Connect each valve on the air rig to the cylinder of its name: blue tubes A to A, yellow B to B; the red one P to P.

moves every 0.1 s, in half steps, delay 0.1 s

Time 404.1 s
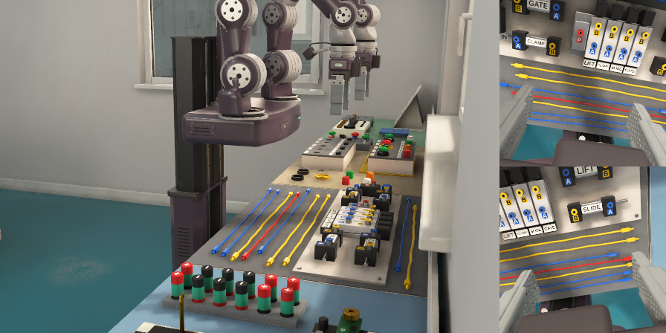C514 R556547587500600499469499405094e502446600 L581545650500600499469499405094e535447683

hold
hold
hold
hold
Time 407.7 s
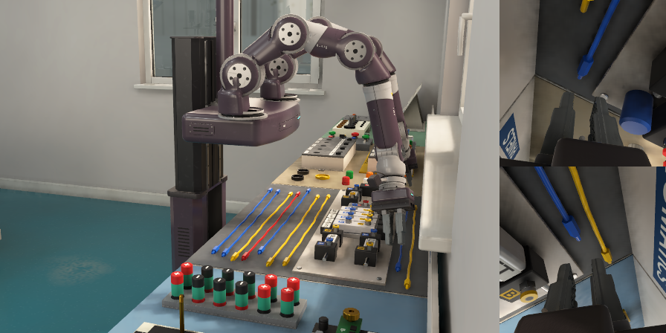C514 R588625557498586449587476456019e564510591 L634625699530584544405524519019e590512679

R500520500478486530500 L503518503529508509500
R500520500483490525500 L505520503527506508500
R501524498488492519500 L506524501520506507500
R503520497492496510500 L506518499512504505500
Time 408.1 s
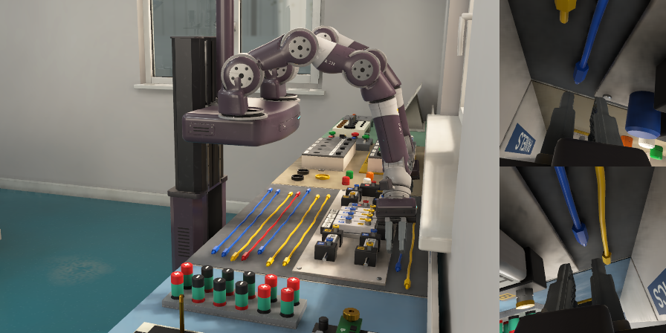C514 R588629556486576436594489467019e568522596 L635630700528576559405512529019e592522673

R501510498497498503500
R498500500 L498500500
hold
hold
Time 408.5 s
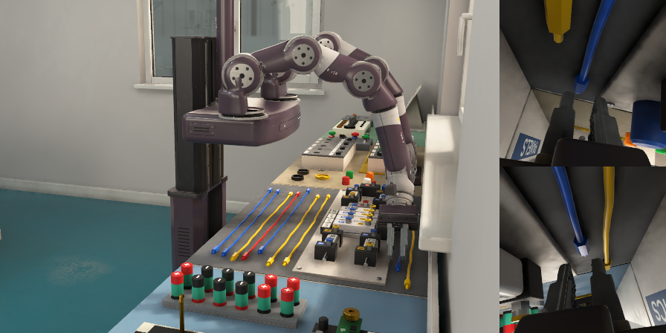C514 R589632556484573433595493469019e569527598 L636632700527573563405508531019e593527671

hold
L500496498
R498498499
hold
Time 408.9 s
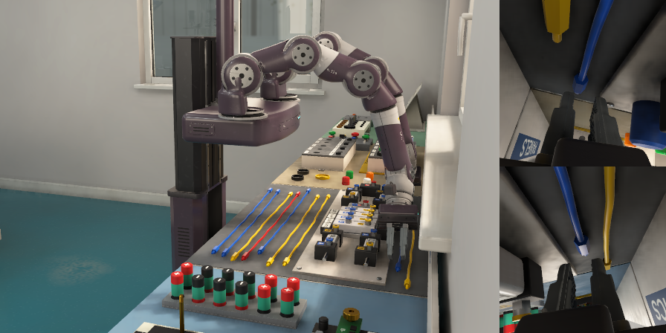C514 R589632556484573433595493469019e569527598 L636632700527573563405508531019e593527671

R498498499 L498496500
hold
hold
R504506499 L505504503
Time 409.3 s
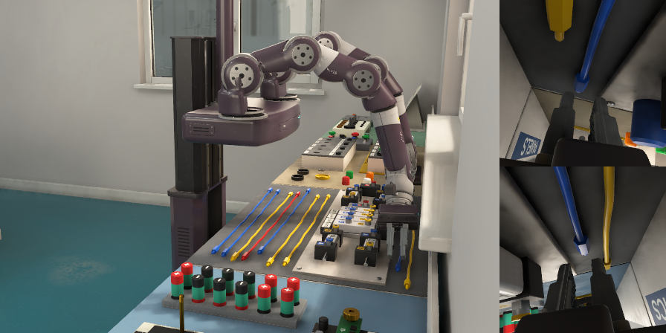C514 R589632556484573433595493469019e569527597 L636632700527573563405508531019e593526671

R508516500 L511508503501500498500
R506518501 L509512502
R500516500 L500516500
R498512500 L498512500
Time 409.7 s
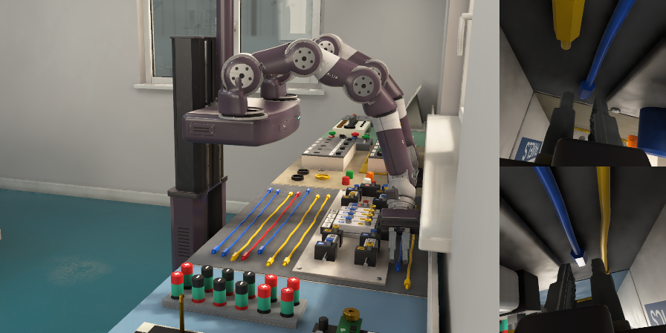C514 R590635556484573433595493469019e569530597 L638634700527572563405509531019e593529672

R498508500 L498506500
R500504500 L498502499
L498502499
hold
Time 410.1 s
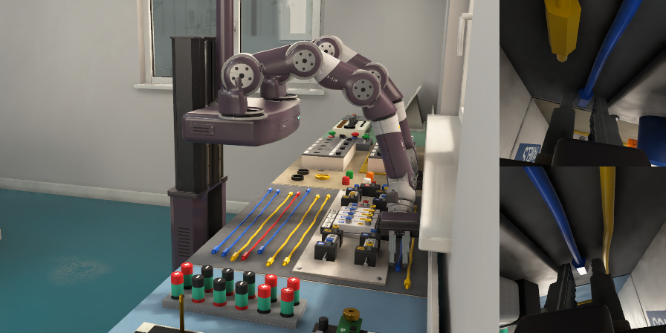C514 R590637556484573433595493469019e569532597 L638636700528572563405509531019e593531672

hold
R496498499500500500481 L498498500500500500481
hold
hold
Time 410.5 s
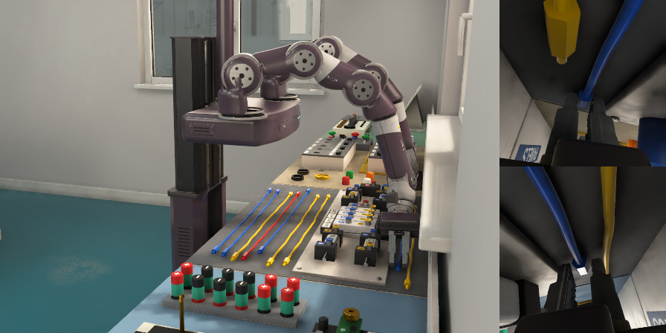C514 R590637556484573433595493469012e569532597 L638636700527572563405509531012e593532672

hold
R498496500 L496494501498500500500
R492478502505502495500 L490478500492498500500
R484460504512504491500 L480458501485496499500
R480446503521508485500 L471446501476494502500
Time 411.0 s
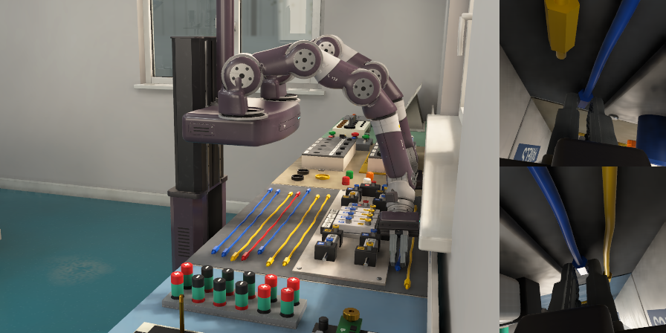C514 R590636556485574434595492469012e569530597 L637635700527574562405510530012e593529672

R478440503526512481500 L467442498468492504500
R480438501528514479500 L466440494464490503500
R482440500530514478500 L463442493464490503500
R482444500530514478500 L460444487464490505500
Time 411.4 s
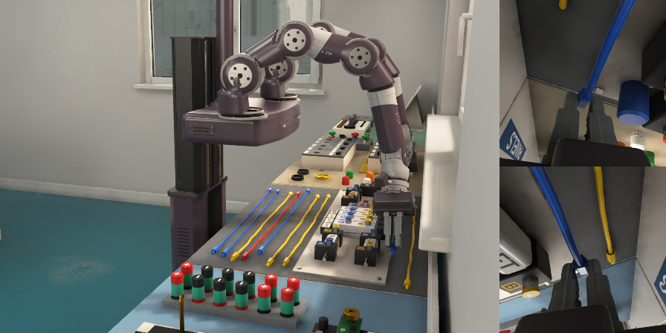C514 R586624557491585449591485461012e565510591 L631624700524586546404515523012e591510678

R482446502530514478500 L459448483464490505500
R482450502530512478500 L457450477464490503500
R482454502530512478500 L456454474464492503500
R480462503530514478500 L454462470464492503500
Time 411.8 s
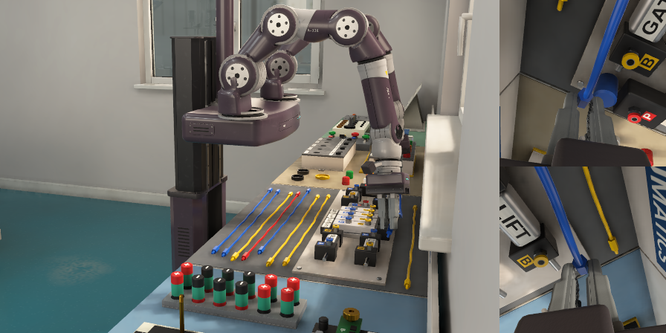C514 R583613557502595468584481449012e557494584 L623613696520595524402517513012e586493685

R482468502530514478500 L451468467462490503500
R481474505530512478500 L450474463462490503500
R481478507528512479500 L449480459462492503500
R480484509528512479500 L446486456464492503500
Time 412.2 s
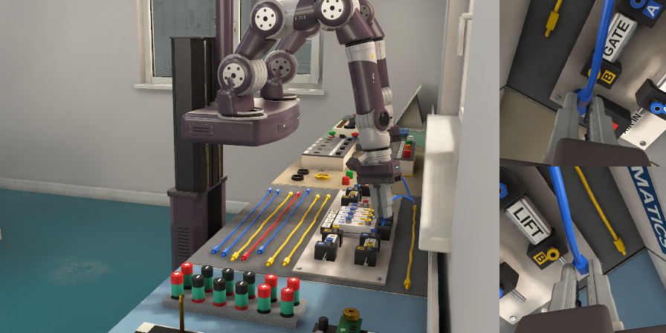C514 R579606558516598488575480437012e549484576 L614606690518598500402518502012e583483691

R480490511530512478500 L442488455464492503500
R480494517529512476500 L439492451462492503500
R479496522527512477500 L438496449462490503500
R480500529528512479500 L435502446462490503500
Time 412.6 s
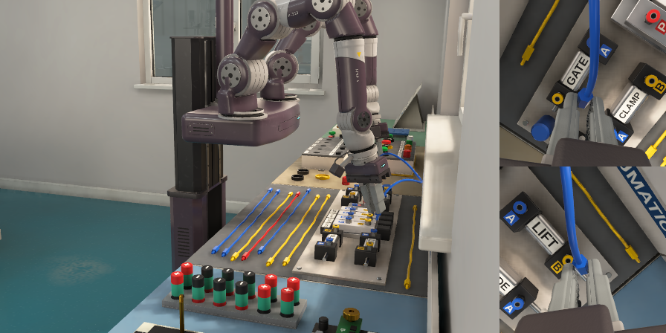C514 R576604561531595506566483427012e543481568 L603603680516596476401515492012e581480695

R482504537530512478500 L432504440462492503500
R486508545530512478500 L432508434464492503500
R490512552529512476500 L433512428464492503500
R495518555527512477500 L439516426461492501500
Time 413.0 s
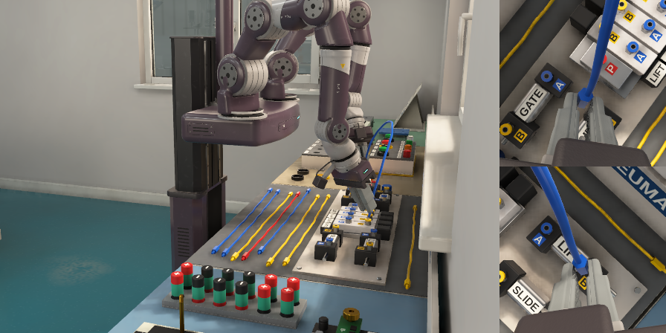C514 R572604568547586521556489418012e540485561 L589605668517587453402509482012e582485697

R503522553528512479500 L447520426461492501500
R513526546524510482500 L463526431467492502500
R524530541519508485500 L476530436476494502500
R530530530510504491500 L493530446486496501500
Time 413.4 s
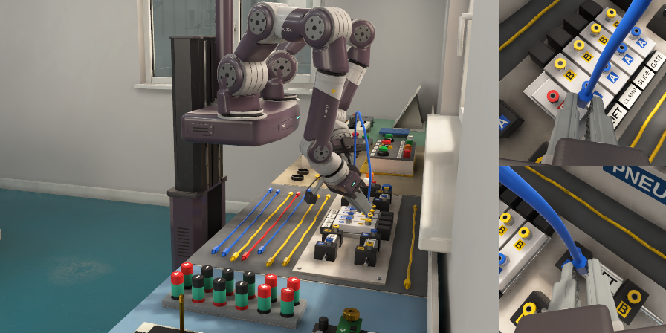C514 R574609579561572531548498412012e542498557 L579609653519572434403502475012e586501693

R532528523 L504528456
R520516514e520516514 L506518474e494518466
R505504505
hold
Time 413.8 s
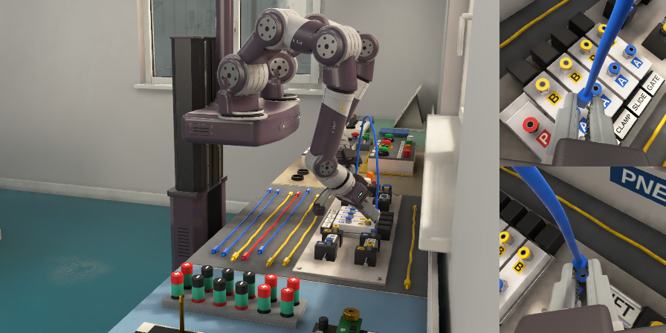C514 R580615584565568534546500411012e547506560 L579615643519568430404500474012e587509683

hold
hold
hold
L499500502
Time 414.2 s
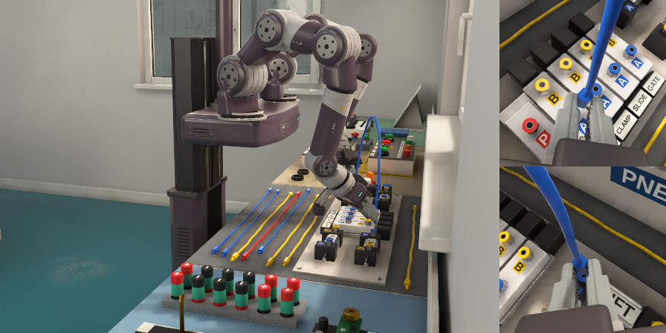C514 R580614584565568534546500411012e547506560 L579615643519568430404500473012e586509683

R499500502 L499500502
L499500502
hold
hold
